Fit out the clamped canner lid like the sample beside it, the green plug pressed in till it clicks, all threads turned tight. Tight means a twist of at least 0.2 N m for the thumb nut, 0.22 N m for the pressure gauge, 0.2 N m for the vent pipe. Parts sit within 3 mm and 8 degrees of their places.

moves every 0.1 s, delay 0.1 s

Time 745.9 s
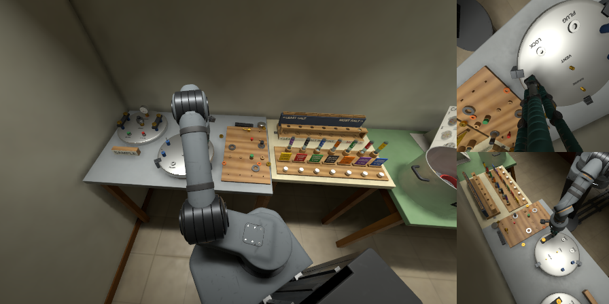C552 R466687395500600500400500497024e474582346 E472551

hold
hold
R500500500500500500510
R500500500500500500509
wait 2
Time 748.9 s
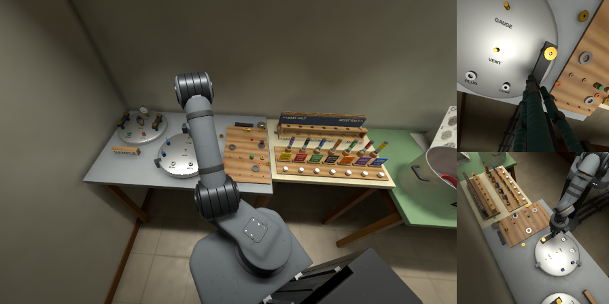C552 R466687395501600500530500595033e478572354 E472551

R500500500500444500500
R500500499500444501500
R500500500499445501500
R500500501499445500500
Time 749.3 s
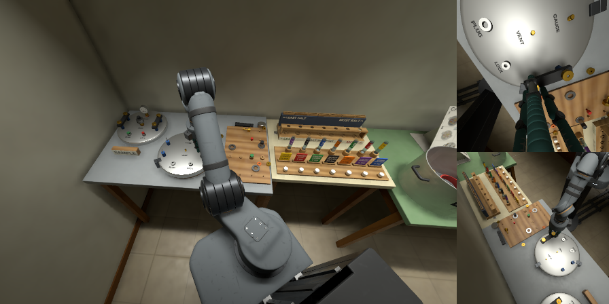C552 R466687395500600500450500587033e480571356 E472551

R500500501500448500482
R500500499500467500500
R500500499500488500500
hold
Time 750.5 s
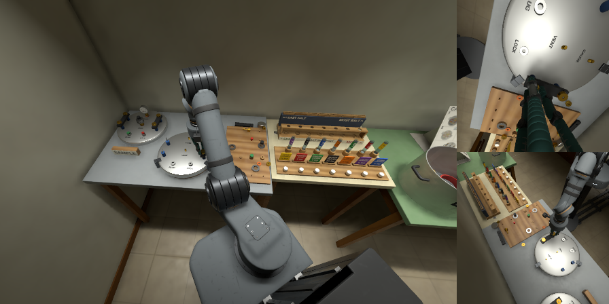C552 R466687395501600500422501563024e480571356 E472551

R499500500501559500500
R499500500501559500500e494504493
R499500500501559500500
R499500500501558500500
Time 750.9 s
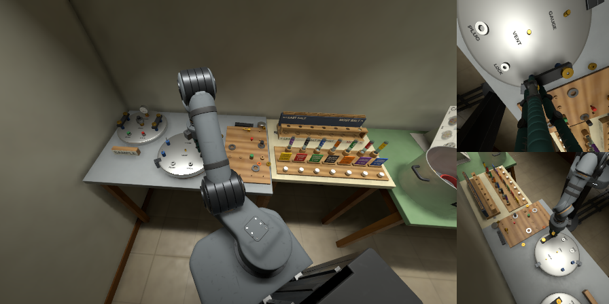C552 R466687395500600500497500600024e478572354 E472551

R499500500500558500500
R500500500500559500500
R500500500500559500500
R500500500501559500500
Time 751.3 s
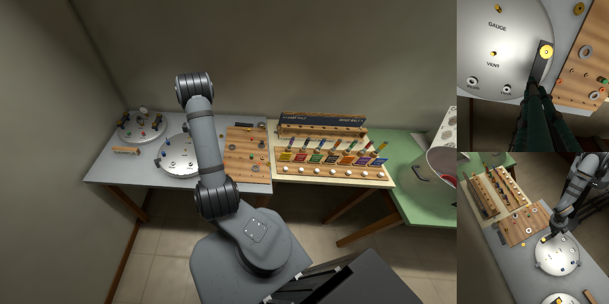C552 R466687395500600499574500567024e477574353 E472551

R500500500501559500500
R500500500500558500500
R500500500500558500500
R500500500500558499500
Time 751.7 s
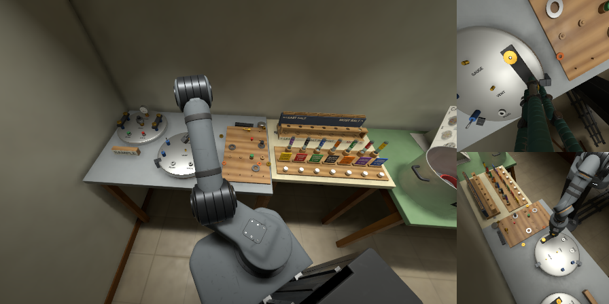C552 R466687395500600499600500498024e477575352 E472551

R500500500500559499500
R500500500501559499500
R500500500501559499500
R500500499501558500500e498505493
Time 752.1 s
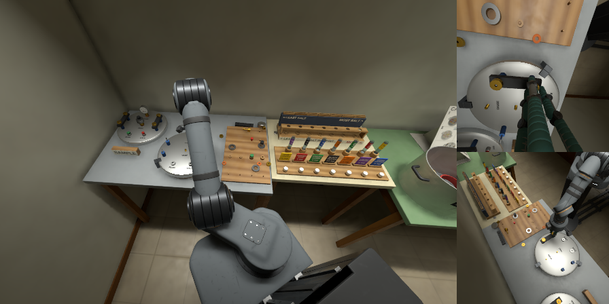C552 R466687395500600499563499422024e476576350 E472551

R500500499501558500500
R500500499500558499500
R500500499500559499500
R500500499500559500500
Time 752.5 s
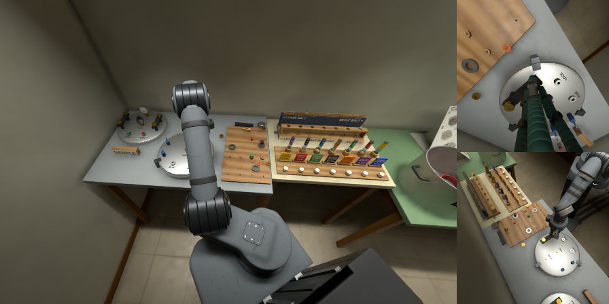C552 R466687395500600500483500402024e475578349 E472551

R500500499500558500500
R500500499500558499500
R500500499500555499500
R500500499500535499500
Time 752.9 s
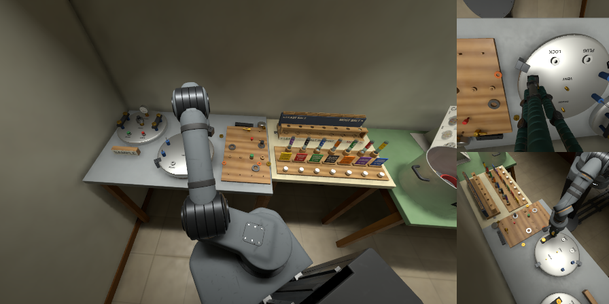C552 R466687395500600500409500459024e475580347 E472551

hold
R499500499500502500500
hold
hold
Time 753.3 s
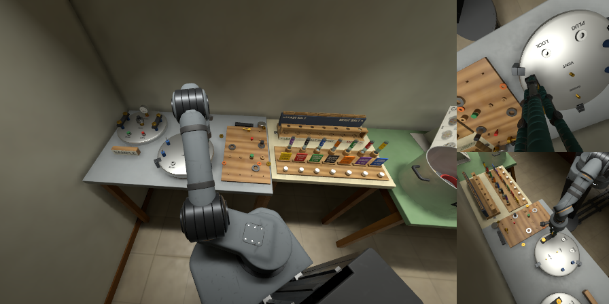C552 R466687395500600500402500479024e475581347 E472551

R499500499500499500510
R499500499500499500509
hold
hold
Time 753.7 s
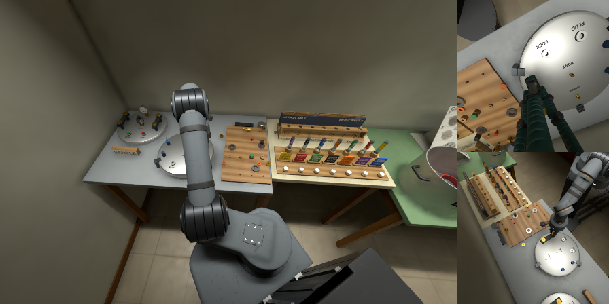C552 R466687395500600500402500478034e475581347 E472551

R501500501500496500500
R501500501500476500500
R500500500500454500500e500498501
R500500500500444500500
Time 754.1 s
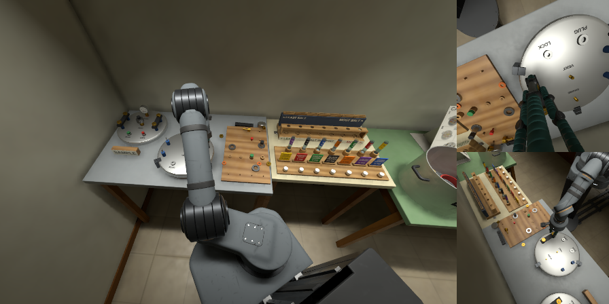C552 R466687395500600500406500465033e475580347 E472551

R500500500500442500500
R500500500500441500500
R500500501499441500500
R500500500499441500500
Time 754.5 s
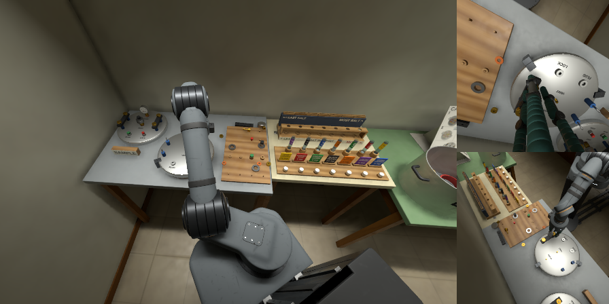C552 R466687395501600500475500403033e475578349 E472551

R500500500500442501500
R500499500500442501500
R500499500499442500500
R500500500499441500500
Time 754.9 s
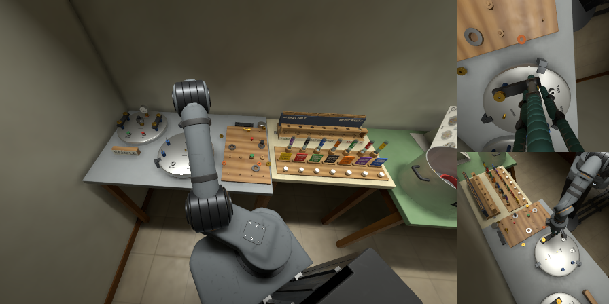C552 R466687395500600500557500418033e476576350 E472551

R500501500500441500500
R500500500500442500500e500499501
R500500500499442500500
R500500500499442500500
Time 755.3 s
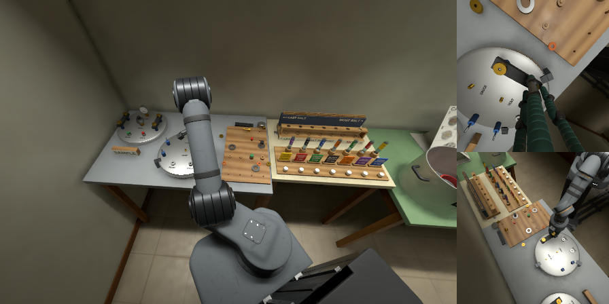C552 R466687395501600500600499491033e476575351 E472551

R500500500499442500500
R500500500499441501500
R500500500500441501500
R500500500500442500500
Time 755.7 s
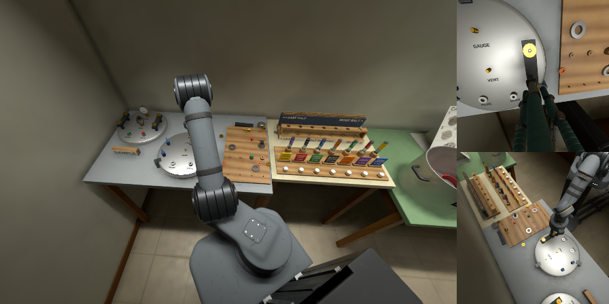C552 R466687395500600500571500570033e477573353 E472551

R500500500500441500500
R500500500499442500500
R501500500499442500500
R500500500499442500500
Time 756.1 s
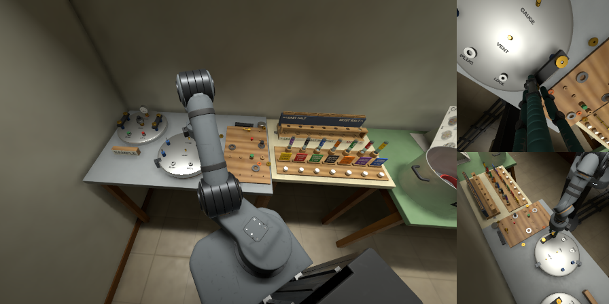C552 R466687395501600500493500600033e479572355 E472551

R500500500500442500500
R500500500500441500500
R500500500499445500481
R500500500499465500500
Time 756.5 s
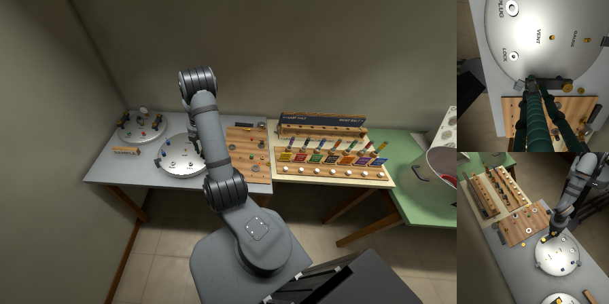C552 R466687395501600500426500568033e480571356 E472551

hold
hold
hold
hold
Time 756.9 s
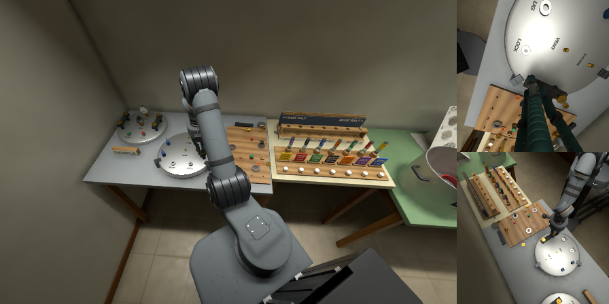C552 R466687395501600500409501542025e480571357 E472551

R500500499500504500500
R500500499500524500500
R500500499500546500500e495503495
R500500499501556500500
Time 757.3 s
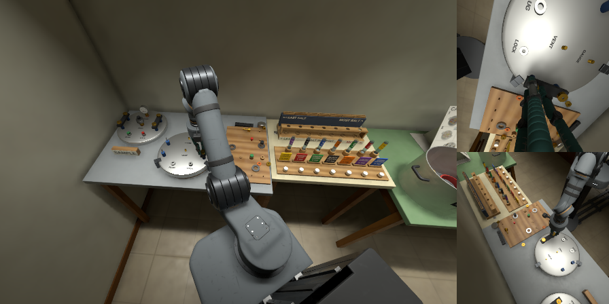C552 R466687395501600500416501555024e480571357 E472551

R500500499501558500500
R500500500500558500500
R499500500500558500500
R499500500500558500500
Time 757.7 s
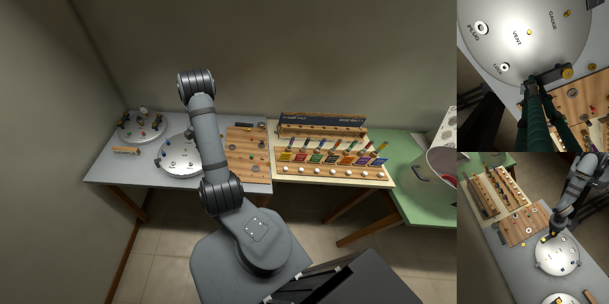C552 R466687395501600500496500600024e478573355 E472551

R499500500500558500500
R499500500501558500500
R499500500501559500500
R499500500501558500500
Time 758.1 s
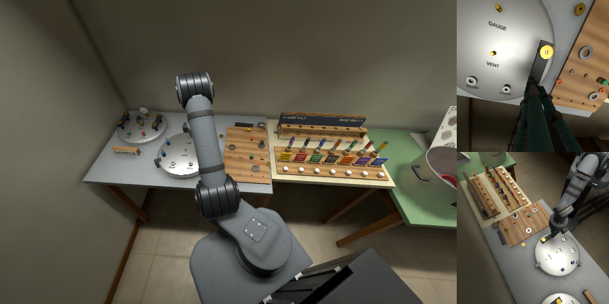C552 R466687395500600500573500568024e477574353 E472551

R500500500500559500500
R500500500500558500500
R500500500501558499500
R500500500501558499500e496505494
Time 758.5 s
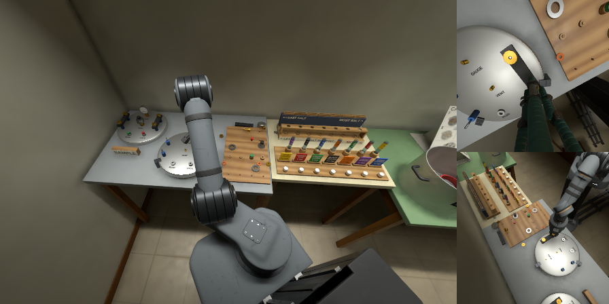C552 R466687395500600499599500489024e476575352 E472551

R500500500501559500500
R500500500501558500500
R500500500500558500500
R500500500500559499500
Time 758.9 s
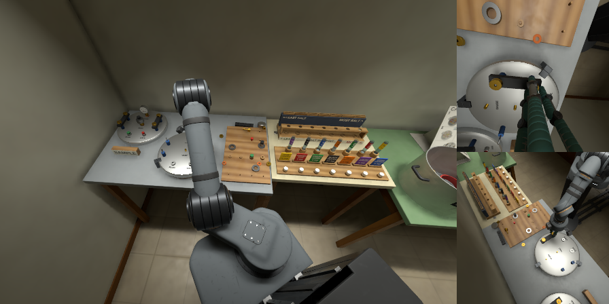C552 R466687395500600500556500417024e476577350 E472551

R501500500500559499500
R501500500501558499500
R501500500501558499500
R501500500500558499500e498507494
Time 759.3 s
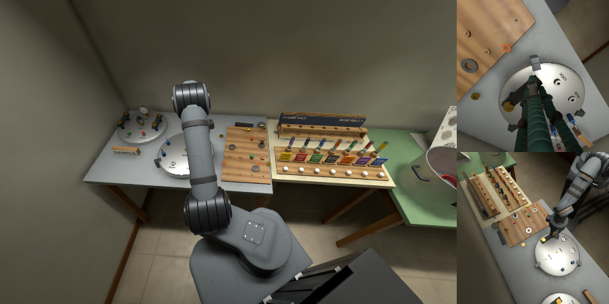C552 R466687395500600500473500404024e475579348 E472551

R501500500500559500500
R501500500501559499500
R501500499500555499500
R501500499500534500500
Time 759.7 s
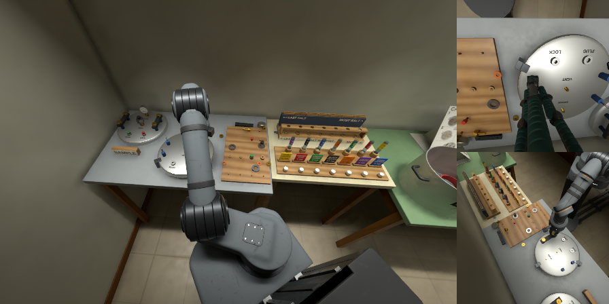C552 R466687395500600500414500449024e475581347 E472551

R501500499500513500500
hold
hold
R501500499500499500510
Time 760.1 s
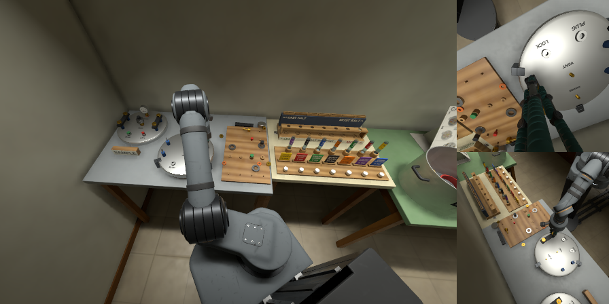C552 R466687395500600500402500478024e475581346 E472551

R501500499500499500509
hold
hold
R499500500500496500500
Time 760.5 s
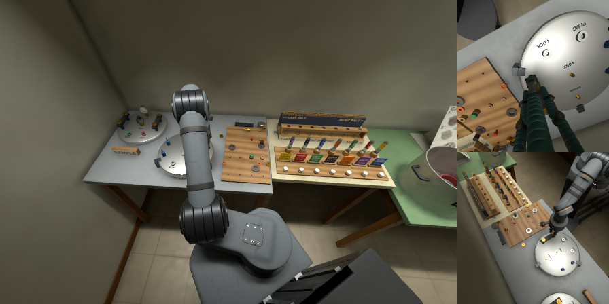C552 R466687395500600500403500478034e475581346 E472551

R499500500500476500500
R499500501500455500500
R500500501500445500500
R500500500500444500500
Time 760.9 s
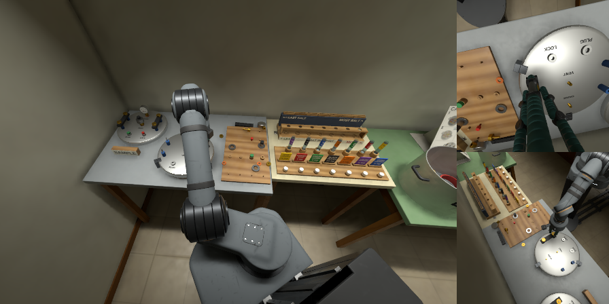C552 R466687395500600500416500446033e475581347 E472551

R500499500500443500500
R500499500499443500500
R500500500499443500500
R500500501500443500500
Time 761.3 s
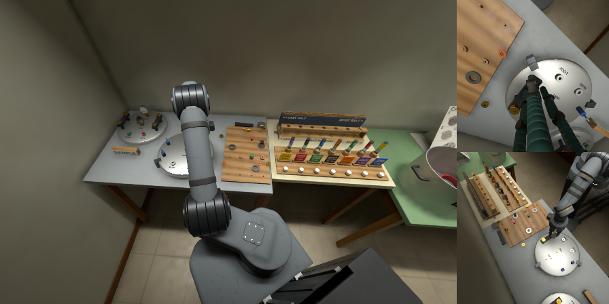C552 R466687395501600499494500400033e475578349 E472551

R500500500500444501500
R500500499499444501500
R500500500499443500500e500500502
R500500500500443500500
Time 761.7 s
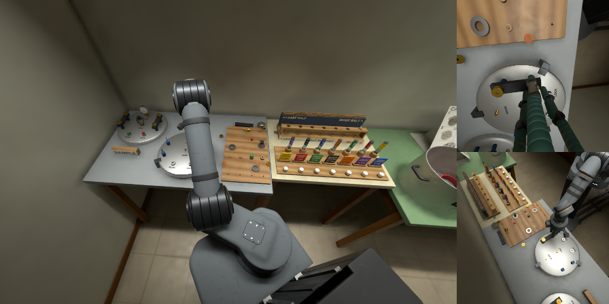C552 R466687395500600499570499429033e476576350 E472551

R499500500500443500500
R500500500500443500500
R501500501499444500500
R500500500499443500500
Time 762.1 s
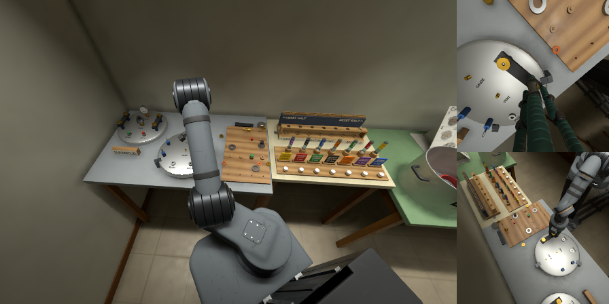C552 R466687395501600500600499505033e476575352 E472551

R500500500499443500500
R500500500500447501481
R500500500500467501500
R500500500500488500500
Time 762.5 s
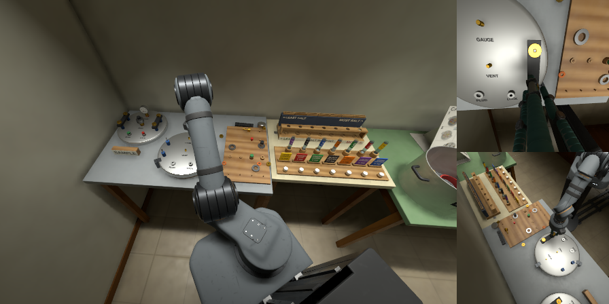C552 R466687395500600500567500574032e477573353 E472551

hold
R500500501500500500500
hold
hold
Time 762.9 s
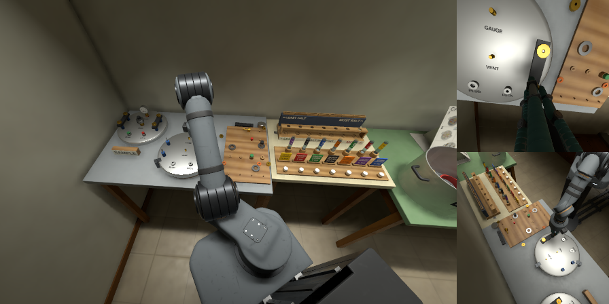C552 R466687395500600500563500577025e477573353 E472551

hold
R500500501500504500500
R500500501500522500500
R500500501500541500500
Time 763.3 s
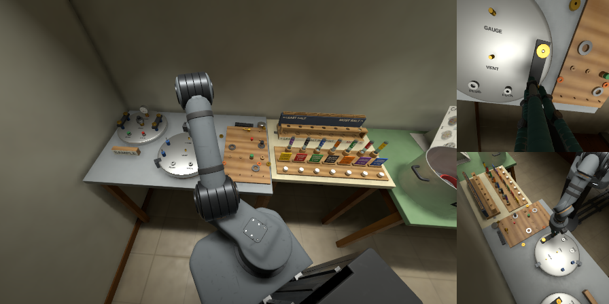C552 R466687395500600500565500576024e477574354 E472551

R500500500500550500500
R500500500500552500500
R500500500500552500500
R500500500500552499500
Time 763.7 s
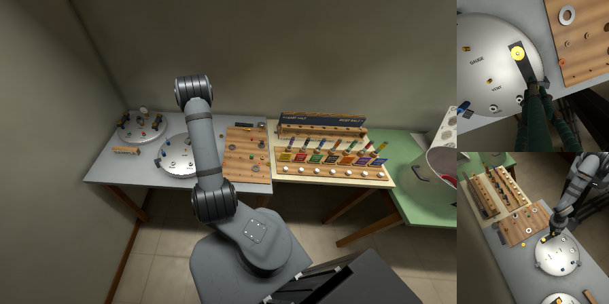C552 R466687395500600499598500519024e477575352 E472551

R500500500501552499500
R500500500501552499500
R500500500500552500500
R500500500500552500500e498506494
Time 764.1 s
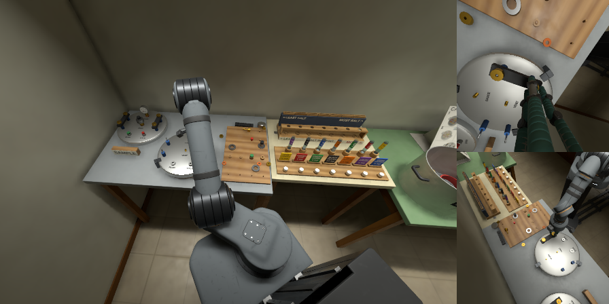C552 R466687395500600500578499437024e476576351 E472551

R501500500501552500500
R500500500501551499500
R500500500500544499500
R501500500500537500500
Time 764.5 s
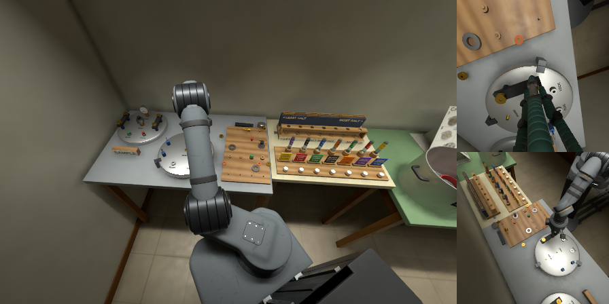C552 R466687395500600500515500401024e475579349 E472551

R501500500500534500500
R500500500500533500500
R500500500500533500500
R500500500500534500500
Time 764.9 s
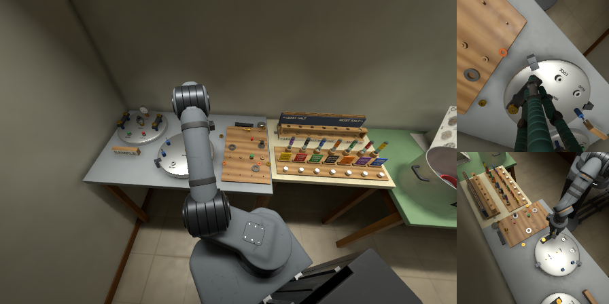C552 R466687395500600499473500404024e475579349 E472551

R500500500500535499500
R500500499500533499500
R500500499500522500500
hold
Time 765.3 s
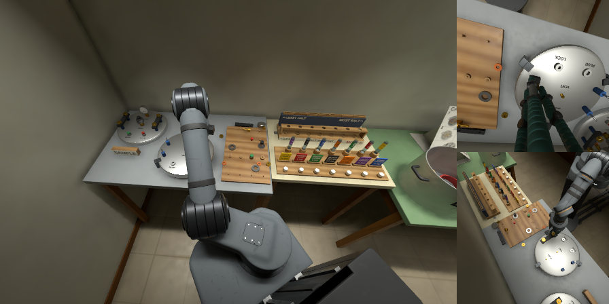C552 R466687395501600499430500429024e475580348 E472551

hold
R500500500500501500512
hold
hold
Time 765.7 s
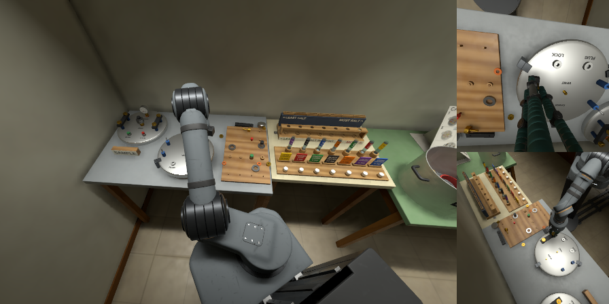C552 R466687395500600499427500432026e475580348 E472551

hold
hold
hold
R500489500
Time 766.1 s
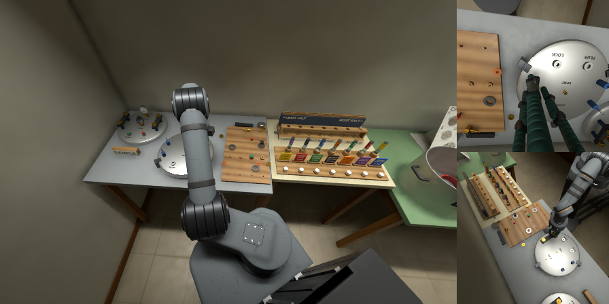C552 R466687395500600499427500432036e475580348 E472551

R502479500
R510479499501501500500
R519488498500501500500
R530504498500501500500
